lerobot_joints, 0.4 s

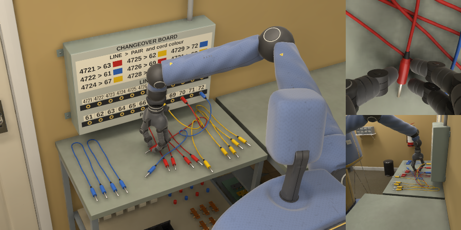R joints 111 18 -126 87 -60 21 -44, 865 -73 26, 1 3 -100, -92 -39 -3, 14, tips 0 -19 177, 15 18 178, -15 17 178. Torso joints 597. Base. Camera -484 616 1312, 69 -40 -60, -48 -88 3
{"j1.pos": 110.8, "j2.pos": 18.0, "j3.pos": -125.6, "j4.pos": 87.3, "j5.pos": -59.9, "j6.pos": 20.6, "j7.pos": -43.8, "grip.pos": 9, "thumb_x.pos": 0.0, "thumb_y.pos": -18.6, "thumb_z.pos": 176.6, "index_x.pos": 15.2, "index_y.pos": 18.4, "index_z.pos": 178.0, "middle_x.pos": -15.2, "middle_y.pos": 17.5, "middle_z.pos": 178.1, "t1.pos": 597.0, "forward.pos": 0.0, "left.pos": 0.0, "turn_left.pos": 0.0}

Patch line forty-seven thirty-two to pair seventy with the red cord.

{"j1.pos": 109.5, "j2.pos": 16.9, "j3.pos": -125.8, "j4.pos": 84.7, "j5.pos": -59.5, "j6.pos": 20.8, "j7.pos": -44.7, "grip.pos": 13, "thumb_x.pos": 0.0, "thumb_y.pos": -19.7, "thumb_z.pos": 176.6, "index_x.pos": 15.2, "index_y.pos": 22.9, "index_z.pos": 178.2, "middle_x.pos": -15.2, "middle_y.pos": 17.7, "middle_z.pos": 178.1, "t1.pos": 596.6, "forward.pos": 0.0, "left.pos": 0.0, "turn_left.pos": 0.0}
